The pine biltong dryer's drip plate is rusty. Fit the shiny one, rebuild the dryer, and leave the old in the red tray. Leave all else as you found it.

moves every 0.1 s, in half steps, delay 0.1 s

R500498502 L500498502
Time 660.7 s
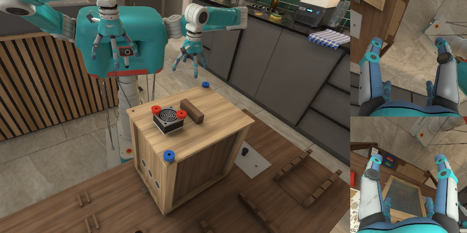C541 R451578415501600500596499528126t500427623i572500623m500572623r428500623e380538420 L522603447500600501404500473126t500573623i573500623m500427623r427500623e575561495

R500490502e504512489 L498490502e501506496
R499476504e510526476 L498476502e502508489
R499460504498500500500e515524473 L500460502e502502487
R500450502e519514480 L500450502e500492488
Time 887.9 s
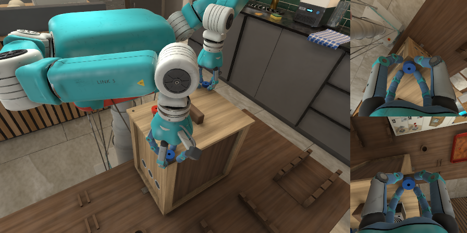C541 R502591318500600500407500536035t500476623i524500623m500524623r476500623e431552327 L532592397500600500589500545036t500525623i524500623m500476623r475500623e566514457

Ri496500500r504500500 Lt500496500m500505500r505500500
Rt500505500m500496500 L500498500500502500500t500496500i495500500m500505500
R500498500500502500500t500505500i496500500m500495500r504500500 Lt500496500i495500500m500505500r505500500
Ri496500500r504500500 Lt500496500r504500500
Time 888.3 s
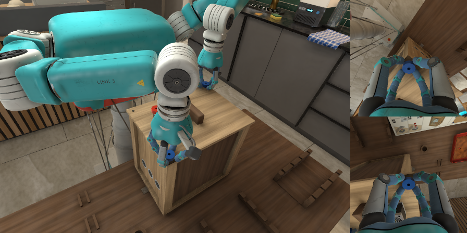C541 R502591318500600500407500536026t500481623i521500623m500520623r480500623e431552327 L532592397500600500590500544026t500520623i520500623m500481623r480500623e567514457

R498496502500510500500t500501500i498500500m500498500r501500500 L498496502500510500500t500496498i494500497m500507497r506500497
R498496502500548498500t500507497i490500496m500489495r510500496 L498496502500550500500t500492496i487500494m500513494r512500494
R498496502498590498500t500512493i483500491m500482490r517500491 L498498502500590500500t500489494i484500491m500517491r516500491
R498498502498608500500t500514493i481500490m500481490r518500490e500494502 L498496502500608500500t500490495i485500492m500515492e514520499
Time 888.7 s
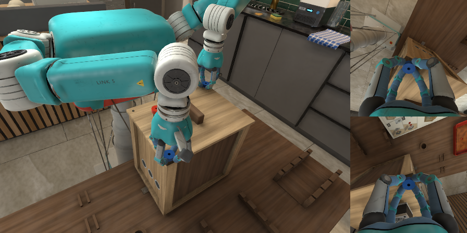C541 R502591318500600500425500566020t500483622i517500622m500517622r483500622e431552327 L532593397500600500599500510021t500518622i517500622m500484622r483500622e569517456

R500496502500614500500t500513493m500482490 L500496500500614500500r514500493
R498496502500614498500m500482490r517500491 L500496500498614498500i486500493
R498496502498614498500t500513493i482500490m500481490e498492500 L500494500498614498500e514516499
R500496502498614498500m500481489r518500490 L500494500500614500500t500489495i483500492m500517491r516500492
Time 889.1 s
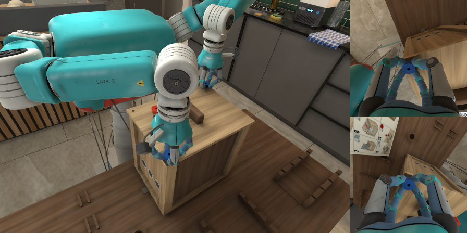C541 R502591318500600500501500600020t500484622i517500622m500517622r484500622e431550328 L532593398500600500573500432020t500517622i517500622m500484622r483500622e572521456

R500496502500614498500t500514492i481500489 L500496500500614500500t500488494i481500490m500519489r519500490
R500496502500614498500m500480489r519500490e500492502 L500494500498614498500t500486493i479500488m500521488r520500489e510516498
R500496502500614500500t500515492i480500489r519500489 L500494500498614498500m500521487
R500496502500614500500 L500494500500614500500r520500488
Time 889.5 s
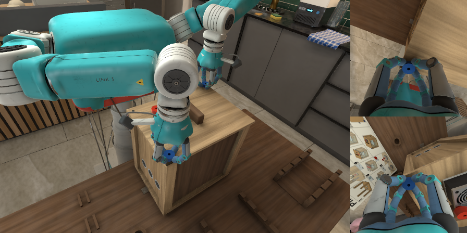C541 R502591318500600500576500565019t500484622i516500622m500516622r484500622e431549328 L532593398500600500496500400020t500517622i517500622m500484622r484500622e574525455

R500496502500614498500e498490502 L500494500500614500500e509516496
R498496502498614498500 L500494500498614500500
R498494502498612498500 L498494500498614500500
R500496502500614500500 L498494500500614498500e507512497
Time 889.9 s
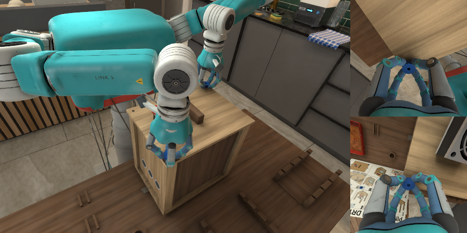C541 R502591318500600500600500496019t500484622i516500622m500516622r484500622e430548328 L532593397500600500429500430020t500517622i516500622m500484622r483500622e576528455

R500496500500614500500 L498494500500614498500
R498494502498614498500e499484504 L498494500500614500500
R498496502498614498500 L500494500500614500500
R498496500500614498500 L498494502500616498500t500489494i483500491m500517491r517500491e506512497
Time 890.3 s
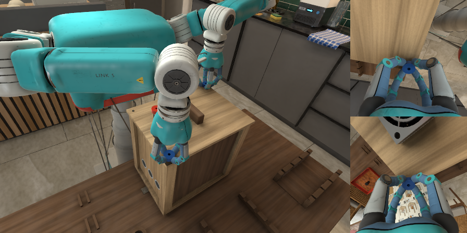C541 R502591318500600500554500416019t500484622i516500622m500517622r484500622e430545329 L532593397500600500402500518020t500517622i516500622m500484622r483500622e579533453

R498494500500614498500 L498494502500616498500t500487493i481500489m500519489r519500489
R498496500498614500500e501486506 L500494502500614500500t500488494i483500491m500517491r517500491
R498496500498614500500 L500494502500614500500t500491495i486500493m500514493r514500493
R498494500498614498500 L500494502500614498500e505512495
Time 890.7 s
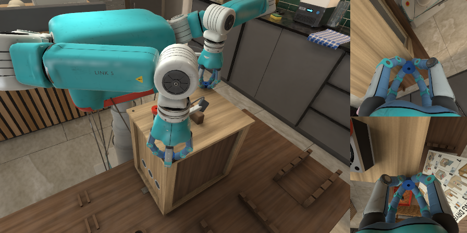C541 R502591318500600500471500404019t500484622i516500622m500517622r484500622e430543330 L532593397500600500450500587020t500517622i517500622m500484622r484500622e580536452

R498496500500614498500 L500494502500614498500t500489494i483500491m500516491r516500492
R498496500500616500500 L500494502500614498500t500487493i481500489m500519489r518500490
R498494500498606500500e502486508 L500494502500606498500t500486492i479500487m500521487r520500488e503512495
R498494500498566500500 L500494502500566498500m500521488r520500489
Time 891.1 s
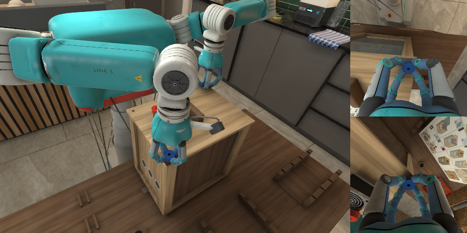C541 R502591318500600500410500457019t500484622i516500622m500517622r484500622e430541331 L532593397500600500531500595020t500517622i517500622m500484622r484500622e581539451

R498496500500524500500 L500494502500524500500
hold
Ri481499489r520499489
Rt500511494i485499492m500484492r515499492 Lt500490495i484500491m500516491r515500492
Rt500504498i495500498m500494498r505500498 L500494502500498498500t500496499i494500498m500506498r505500498
R498494500498498500500t500499500i501500500m500501500r499500500 L500494502500496498500t500501500i501500500m500499500r499500500
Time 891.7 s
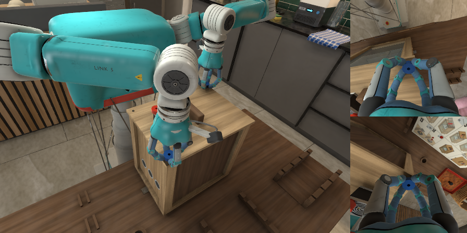C541 R502591318500600500406500467020t500484622i516500622m500517622r483500622e430540331 L532593397499600500541501591020t500517622i517500622m500484622r484500622e581540451

R498496502498496500500t500498500i502500500m500502500r498500500 Lt500502500i502500500m500498500r498500500
R498496502500488500500t500497500i503500500m500503500r497500500 L500494502500488500500t500503499i503500499m500497499r497500499
R498496500502450500500t500496500i504500500m500504500r496500500 L500496502500450500500t500503500m500497500r497500500
R498496502502410500500r497500500 L498498502500408502500t500502500i502500500m500498500r497500500e495486505
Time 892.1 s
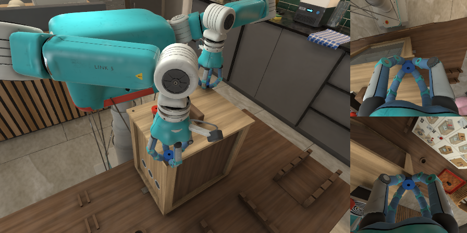C541 R502591318500600500407500463025t500481623i519500622m500519622r481500622e430540331 L532592397500600499537501593025t500520622i520500623m500481623r482500622e581539451

R500498502500390500500t500497500i503500500m500503500 L498498502500390502500
R500498502500388500500t500498500i503500500m500503500r498500500e502508498 L498498502500388500500i502500500m500497500r498500500
R500498502500386502500i502500501r498500501 L498498502500386500500t500502500i502500500m500497500r497500500
R498496502500386502500t500499501i502500501r498500501 L498496502500384502500t500502501m500497501r497500501e491480506
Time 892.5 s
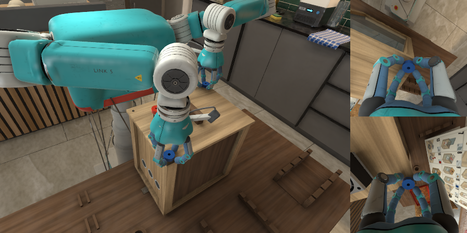C541 R502591318500600500467500406033t500477623i523500622m500523623r478500622e430543330 L532592397500600500454500589030t500522622i522500622m500478622r479500622e580536452

R498498502502386500500r498500501 L498496502500384502500t500502501i502500501
R498498502502386500500t500499500 L498498502500386500500t500502501r498500501
R498496500500386500500e502508498 L498498500500388500500m500499500e493482503
R500496502500386502500 L498496500498386500500
